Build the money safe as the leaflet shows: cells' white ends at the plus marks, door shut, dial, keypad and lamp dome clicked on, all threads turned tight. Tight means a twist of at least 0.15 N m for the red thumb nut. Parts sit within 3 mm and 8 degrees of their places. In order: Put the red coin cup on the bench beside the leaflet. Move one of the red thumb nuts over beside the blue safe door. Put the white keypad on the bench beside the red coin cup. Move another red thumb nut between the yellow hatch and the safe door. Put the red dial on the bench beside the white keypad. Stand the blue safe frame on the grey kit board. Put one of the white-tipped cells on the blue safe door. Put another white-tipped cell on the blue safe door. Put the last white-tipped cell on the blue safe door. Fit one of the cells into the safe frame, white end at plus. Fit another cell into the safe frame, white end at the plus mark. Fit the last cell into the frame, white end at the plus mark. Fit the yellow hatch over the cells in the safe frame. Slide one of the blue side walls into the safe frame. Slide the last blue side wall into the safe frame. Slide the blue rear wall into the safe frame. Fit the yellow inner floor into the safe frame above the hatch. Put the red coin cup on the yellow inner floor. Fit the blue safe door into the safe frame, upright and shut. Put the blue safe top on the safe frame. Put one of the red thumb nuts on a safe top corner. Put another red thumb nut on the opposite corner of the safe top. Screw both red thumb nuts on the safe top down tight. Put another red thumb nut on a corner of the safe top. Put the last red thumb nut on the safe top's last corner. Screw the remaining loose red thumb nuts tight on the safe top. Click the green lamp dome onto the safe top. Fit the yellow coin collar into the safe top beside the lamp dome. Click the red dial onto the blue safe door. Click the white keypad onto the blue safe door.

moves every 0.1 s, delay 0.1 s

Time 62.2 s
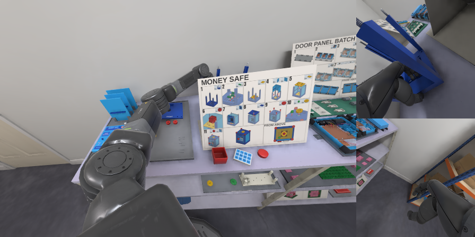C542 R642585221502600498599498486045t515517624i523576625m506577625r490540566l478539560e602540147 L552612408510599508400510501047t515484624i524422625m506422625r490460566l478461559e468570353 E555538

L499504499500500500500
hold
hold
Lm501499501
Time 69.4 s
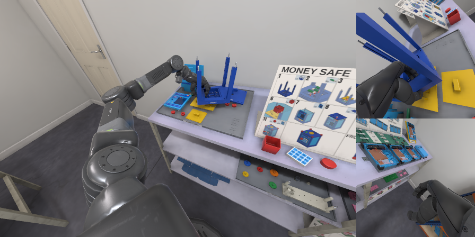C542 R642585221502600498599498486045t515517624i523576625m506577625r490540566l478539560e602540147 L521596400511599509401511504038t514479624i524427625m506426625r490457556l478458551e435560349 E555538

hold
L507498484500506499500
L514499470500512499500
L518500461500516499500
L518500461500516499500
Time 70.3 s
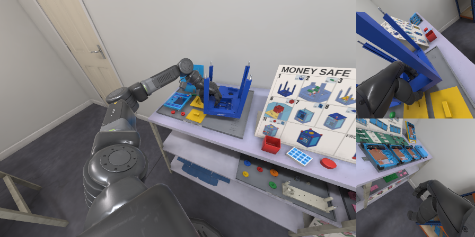C542 R642585221502600498599498486045t515517624i523576625m506577625r490540566l478539560e602540147 L531598378513599505407511535038t515479624i524427625m506426625r490457556l478458551e437563349 E555538

L512508474500511499500
L508513482499507499500
L503515491499503499500
L501513496
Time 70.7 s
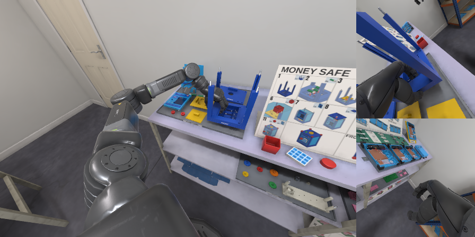C542 R642585221502600498599498486045t515517624i523576625m506577625r490540566l478539560e602540147 L535602370514599502412511547038t515479624i524427625m506426625r490457556l478458551e440565350 E555538

L500507499
L500503499
hold
Lt503460484
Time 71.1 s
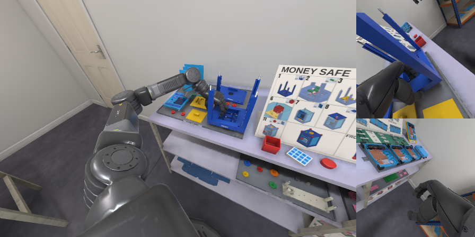C542 R642585221502600498599498486045t515517624i523576625m506577625r490540566l478539560e602540147 L536606369514599502413511547038t515479624i524427625m506426625r490457556l478458551e440566350 E555538

hold
hold
hold
L499503500
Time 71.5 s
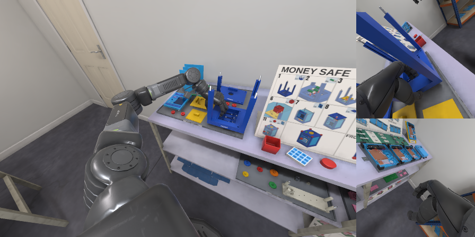C542 R642585221502600498599498486045t515517624i523576625m506577625r490540566l478539560e602540147 L536606369514599502413511547038t514479624i524427625m506426625r490457556l478458551e440566350 E555538

L499508500500501500500
L498510500
L498507500499500499500
L498505500
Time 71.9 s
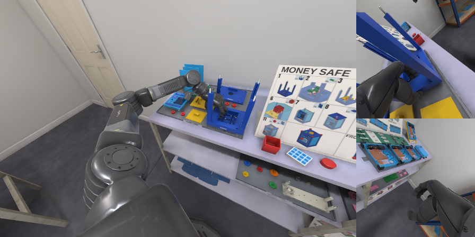C542 R642585221502600498599498486045t515517624i523576625m506577625r490540566l478539560e602540147 L535610370514599502413511548038t514479624i524427625m506426625r490457556l478458551e440567350 E555538

L498503500e499498500
L499502499e499498500
L499501499e500499500
hold
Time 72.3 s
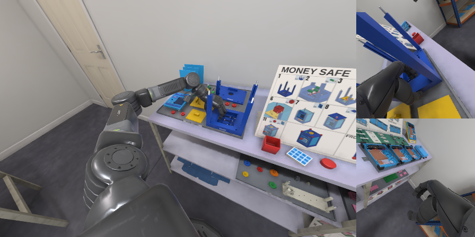C542 R642585221502600498599498486045t515517624i523576625m506577625r490540566l478539560e602540147 L535612370514599502413512548038t514479624i524427625m506426625r490457556l478458551e439567350 E555538

L500500499t503469490i499516496m500517494
Lt501489498i500506499m500506498
Lt500501500i500499500m500499500
Lt500501500i500498500
Lt500501500i500498500m500498500
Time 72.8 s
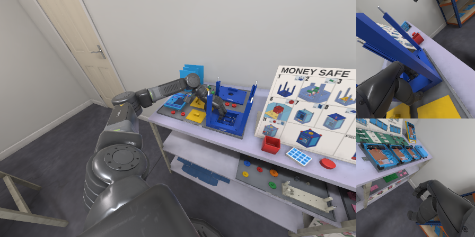C542 R642586221502600498599498486045t515517624i523576625m506577625r490540566l478539560e602540147 L535613370515599502413512548040t514481624i524426625m506425625r490457556l478458551e440567350 E555538

Lt500501500i500498500m500497500
L499499499t500505499i500496500m500494500r500501501l500501501
Lt501505500m500493501r500501502
Lt501502500i500499500m500493501r500502506l500502505
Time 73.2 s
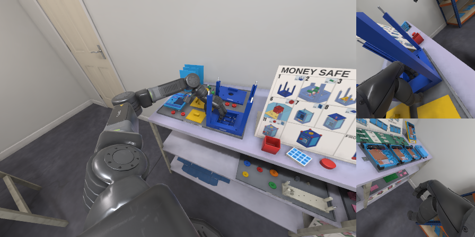C542 R642586221502600498599498486045t515517624i523576625m506577625r490540566l478539560e602540147 L535613370515599502413512548047t514485624i524422625m506424624r490457556l478459551e440567350 E555538

Lm501492501r500501504
Lt500498500r500503504
L500496498501500501500m501494501r500501505l501501503
L501492498501499502500t500499500m500494501
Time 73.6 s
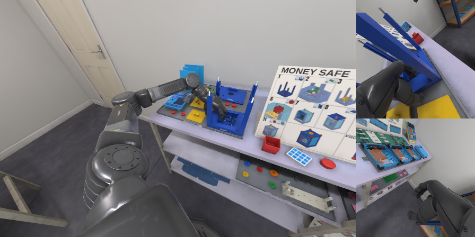C542 R642585221502600498599498486045t515517624i523576625m506577625r490540566l478539560e602540147 L535612370515599502413512548049t515485624i524422625m506420625r490460562l478461556e440567350 E555538

L500485498l501501502
L498481500l500500502
L489484505m500504500r500500501
L480489510m500507499
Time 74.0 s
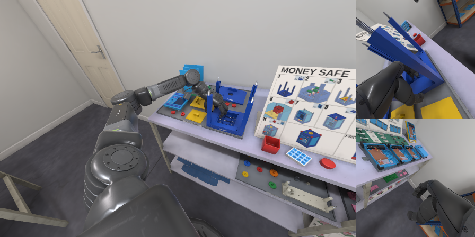C542 R642586221502600498599498486045t515517624i523576625m506577625r490540566l478539560e602540147 L535607370513599502412511547051t515485624i524422625m506414626r490460565l479462559e440566350 E555538

L474494514m500507499
L472494516
L470490517
L468485517
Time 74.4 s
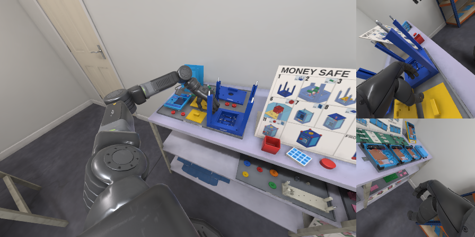C542 R642585221502600498599498486045t515517624i523576625m506577625r490540566l478539560e602540147 L525605376514599503412511547048t515484624i524422625m506422625r490460566l478461559e435563349 E555538

L471482515
L477483512
L485487508
L492493503
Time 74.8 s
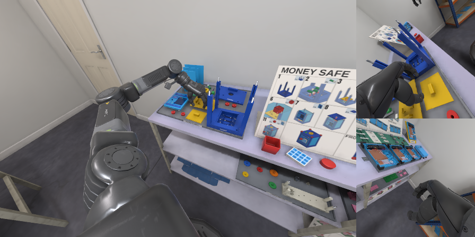C542 R642585221502600498599498486045t515517624i523576625m506577625r490540566l478539560e602540147 L514599382514599502412511547048t515484624i524422625m506422625r490460566l478461559e430560347 E555538

L497497501
L499498499
hold
hold
Lt500501500i499499500m500501500
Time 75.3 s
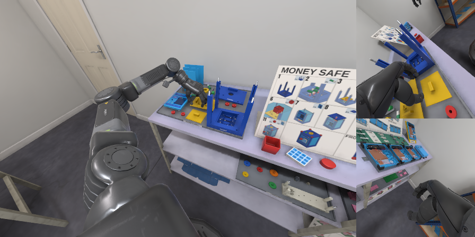C542 R642586221502600498599498486045t515517624i523576625m506577625r490540566l478539560e602540147 L514598383513599502412511547048t515484624i524422625m506422625r490460566l478461559e429559347 E555538

Lt500506501i498492501m499510497
Lt500516501i495482501m499528479
Lt500523499i494478499m500532459
Lt501521498i494482497m500522461
Li498490498m501507476
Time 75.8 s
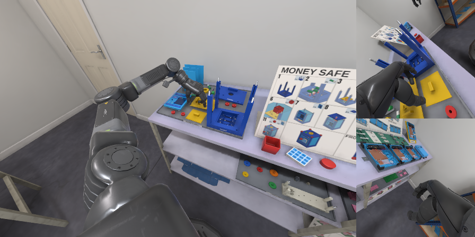C542 R642585221502600498599498486045t515517624i523576625m506577625r490540566l478539560e602540147 L514598383513599502412511547057t515499625i519404626m505450603r490460566l478461559e429559347 E555538

Li498496499m501501489
Lm500500493
hold
R498486498501496497500 L501494503501491501500t500499500i500501500m500500498
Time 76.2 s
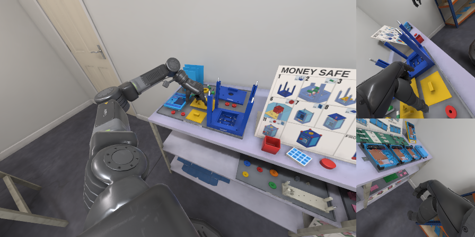C542 R642585221502600498599498486045t515517624i523576625m506577625r490540566l478539560e602540147 L514598383513599502412511547071t515512623i516395624m506457576r490460566l478461559e429559347 E555538

R495463497501487493500 L503486509503475504500t500489503i500511503m500500498r500500499l500499499
R493442496502481488500 L504478514505461506500t500499500i500501500m501500500r499500500l500499500
R491435496502478487500 L504475516506455507500t499495501i499505501m500500501
R492441496502480488500 L505475517506455507500t500487502i500513502m500500499r500500499l501500499
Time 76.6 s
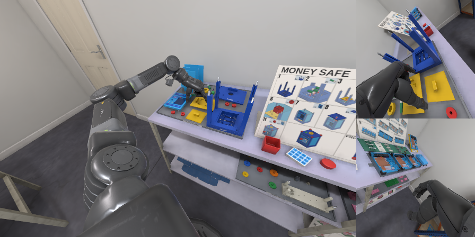C542 R641574221510599500599490500045t515517624i523576625m506577625r490540566l478539560e600539142 L514594386507599508402505521062t516506625i516401626m506457574r490460566l478461559e426557345 E555538

R495451497501483490500 L506476519505455507500t500498500i500503500m499500500r501500500l501500501
R497465498501488493500e491495488 L507476520505454507500t500498499i500502499
R498479499501492496500 L507475520506454508500m500500501r500500501l500500501e534505515
R499491499 L506476519506454508500t500498499i500503499e545504517
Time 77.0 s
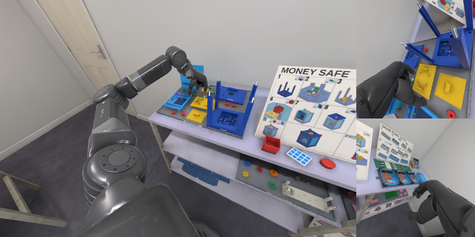C542 R639554221524597506594476522045t515517624i523576625m506577625r490540566l478539560e596537137 L516585394490599514408496461055t515502625i515406626m506457574r491460566l479461560e431558347 E555538

R500497499500499499500 L506475520506454508500t500497500i500502500e551501516
R500499499 L506476520506455508500t500486501i500514501m500500498r500500498l500500499
L505476520506455509500t500497500i500504500m501500500r500499500l500501500
L505477519505456509500t500496500i500504500m500500501
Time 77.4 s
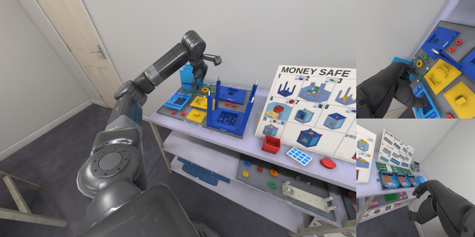C542 R639551220525597507593474525045t515517624i523576625m506577625r490540566l478539560e595536136 L517576402473596509447493415048t515497625i515411626m506457574r490460566l479461560e449558353 E555538

L504478518505458508500t500499500i500501500m500500501r500500501
L504480516504461508500t500488500i501513500m500500498r500500498l500499498e556472498
L503483513504466507500t500499500i500502500m500500499r500501500l500499500e545463494
L501484510504473506500t500498500i500502500e536464492
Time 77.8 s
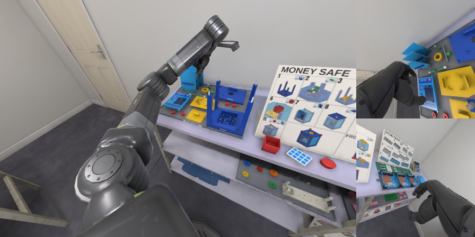C542 R639551220525597507593474525045t515517624i523576625m506577625r490540566l478539560e594536136 L518568409462592495502496400038t515491625i515419626m506457574r490460566l478461559e472552355 E555538

L499488506503483503500t500502500i500495500m500500501r500500501e523479493
L499494503501492502500i500497500m500500501e513490495
Le507497498
hold
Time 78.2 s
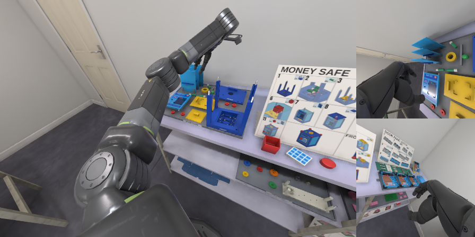C542 R639551220525597507593474525045t515517624i523576625m506577625r490540566l478539560e594536136 L519564412460591488528500404037t515489625i515418626m506457574r490460566l478461560e482543352 E555538

hold
hold
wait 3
R499500500
hold
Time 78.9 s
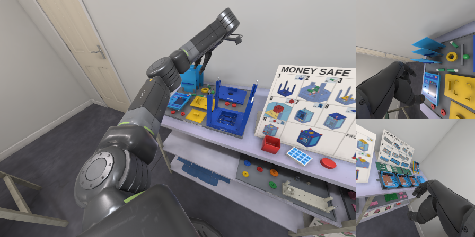C542 R639551220525597507593474525045t515517624i523576625m506577625r490540566l478539560e594536136 L519564412459590488528500404037t515489625i515417626m506457574r490460566l478461560e483542352 E555538

hold
hold
B501501499
B505509496
L499499500 B511521490
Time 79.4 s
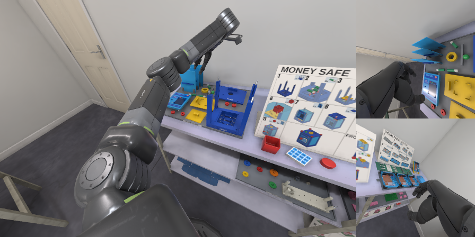C542 R638552221525597507593474525045t515517624i523576625m506577625r490540566l478539560e594536136 L519563412459590488528500404037t515489625i515417626m506457574r490460566l478461560e482542352 E555538

B518533484
B524543479
B527549477
B529552475
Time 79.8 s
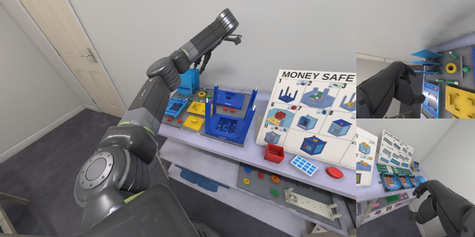C542 R638552221525597507593474525045t515517624i523576625m506577625r490540566l478539560e596536135 L519564412459590488528500404037t515489625i515417626m506457574r490460566l478461560e482543350 E555538

B529551475
B527547477
B522539481
B516529486
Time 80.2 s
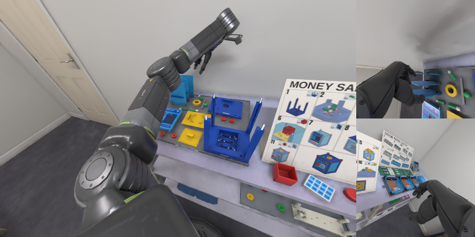C542 R639552220525597506593474525045t515517624i523576625m506577625r490540566l478539560e595536133 L519564412459590488528500404037t515489625i515417626m506457574r490460566l478461560e482542348 E555538

B509516492
hold
hold
hold
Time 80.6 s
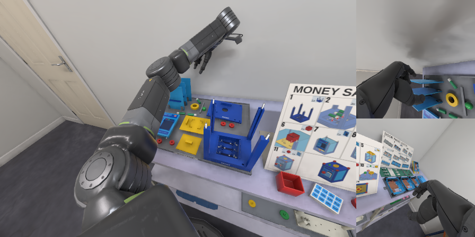C542 R638551220525597507593474525045t515517624i523576625m506577625r490540566l478539560e594536134 L519563411459590488528500404037t515489625i515417626m506457574r490460566l478461560e482542351 E555538

hold
hold
hold
hold
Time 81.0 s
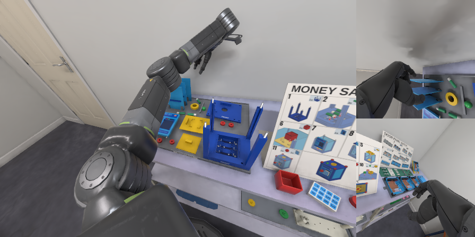C542 R639552220525597507593474525045t515517624i523576625m506577625r490540566l478539560e594536135 L519564412459590488528500404037t515489625i515417626m506457574r490460566l478461560e483542352 E555538

hold
L500519498
L500541499
L500555500
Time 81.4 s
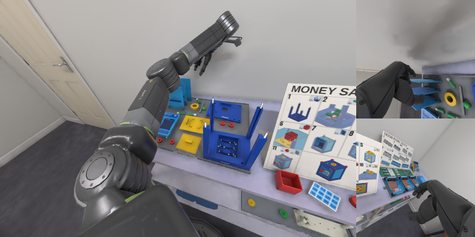C542 R638552220525597507593474525045t515517624i523576625m506577625r490540566l478539560e594536136 L519568412459590488528500404037t515489625i515417626m506457574r490460566l478461560e482544353 E555538

L500555500
L500553498500500499500
L499551498e493522501
R499499499 L500544498e495517500
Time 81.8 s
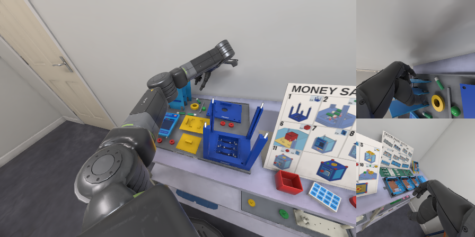C542 R638552220525597507593474525045t515517624i523576625m506577625r490540566l478539560e594536136 L519590411459590488528500404037t515489625i515417626m506457574r490460566l478461560e478555354 E555538

L500536499
L500523499
L499511499
hold
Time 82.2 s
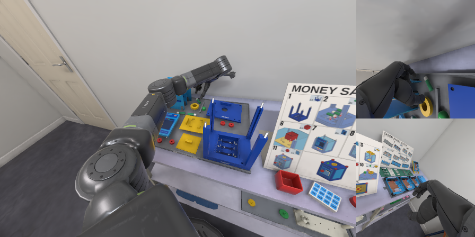C542 R638552220525597507593474525045t515517624i523576625m506577625r490540566l478539560e594536136 L519603411459591488528500404037t515489625i515417626m506457574r490460566l478461560e477560354 E555538

hold
hold
L500511500500497500500
L501522500501495500500
L501527499500496500500
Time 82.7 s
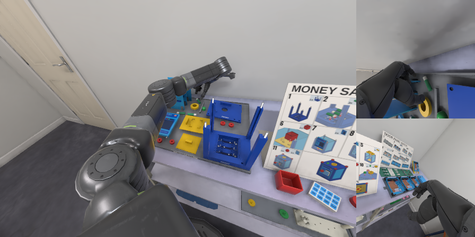C542 R638551220525597507593474525045t515517624i523576625m506577625r490540566l478539560e594536136 L519604411460591487529500404037t515489625i515417626m506457574r490460566l478461560e477561354 E555538

L500521499500497500500
L499512499
hold
L500501499t502501500
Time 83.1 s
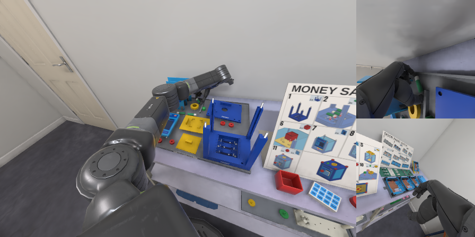C542 R638551221525597507593474525045t515517624i523576625m506577625r490540566l478539560e594536136 L520613411460591485534500406036t513488625i515417626m506457574r490460566l478461560e480565353 E555538

Lt503498500i500502500
Lt502496500i499504500
Lt502496500
Lt502496500i500505500
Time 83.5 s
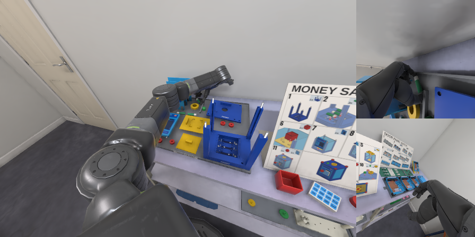C542 R639552221525597507593474525045t515517624i523576625m506577625r490540566l478539560e594536136 L520613411460591485534500406034t513486624i515418626m506457574r490460566l478461560e480566353 E555538

Lt502496500i501505500
Lt502501500i501506500
Lt502496499i501505499
Lt501491499i501510499m500500497r500500497l501500498
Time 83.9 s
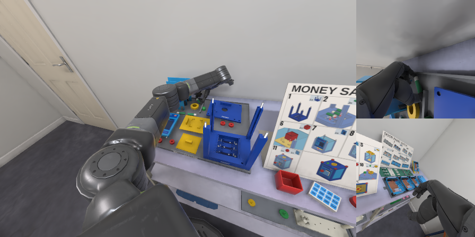C542 R638552221525597507593474525045t515517624i523576625m506577625r490540566l478539560e594536136 L520614411460591486534500406030t514484625i515421626m506457574r490460566l478461560e480566353 E555538

Lt502485498i502514498
Lm500500497r500500497l501500497
L500498499t502486498i502516498m500500497r500500497
L500495499t501486498m500500497r500500497l501500498
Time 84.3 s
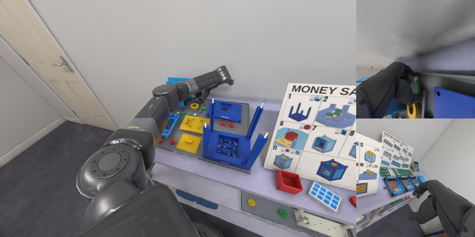C542 R638552221525597507593474525045t515517624i523576625m506577625r490540566l478539560e594536136 L520614411460591486534500406028t514482624i515421625m506457571r490460563l479461557e480566353 E555538

L500490499m500500497r500500497l500500498
L499475500m500500497r500500497l500500498
L499462500
L499459499m500500497r500499497l500499498
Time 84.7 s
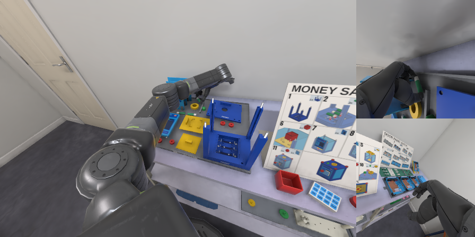C542 R638552220525597507593474525045t515517624i523576625m506577625r490540566l478539560e594536136 L520610411460591486534500406028t514482624i515422626m506456567r491460560l479460555e480564353 E555538

L499467499
L499479499
L499488500m500499498r499499499l500499498
hold
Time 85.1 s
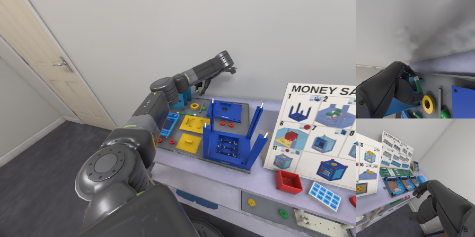C542 R638551220525597507593474525045t515517624i523576625m506577625r490540566l478539560e594536136 L520597411460591486534500406028t514482624i515422626m506456565r491459557l479459553e480559353 E555538

hold
Lm500499499r500498499
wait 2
L498496487499511496500e472498503
L497494476498523492500
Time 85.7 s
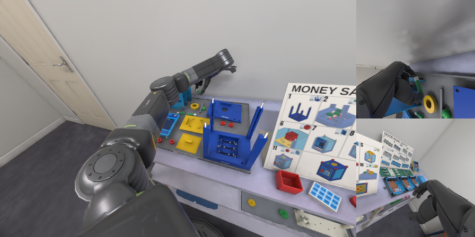C542 R638552220525597507593474525045t515517624i523576625m506577625r490540566l478539560e594536136 L520596411460591486534500406029t514482624i515422626m506455562r490457556l478459551e480559353 E555538

L493492467497530489500
L493492462496535488500
L493491458495539487500
L493490456495541486500
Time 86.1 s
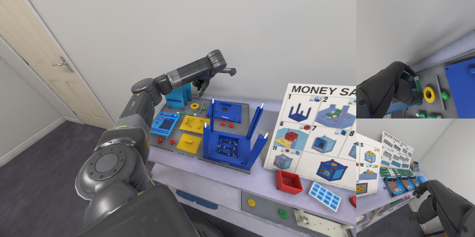C542 R638552220525597507593474525045t515517624i523576625m506577625r490540566l478539560e594536136 L519594401468595496498495400029t514482624i515422626m506455562r490457556l478459551e459559355 E555538

L493490455494542486500
L493490455494542486500
L493491458495540486500
L494491465496534487500
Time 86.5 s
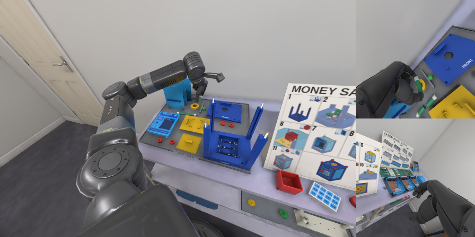C542 R639552221525597507593474525045t515517624i523576625m506577625r490540566l478539560e595536136 L517591384485599503444494417029t514482624i515422626m506455562r490457556l478459551e434557349 E555538

L496493473496526490500
L498495484497516494500
L499498492498509497500
hold
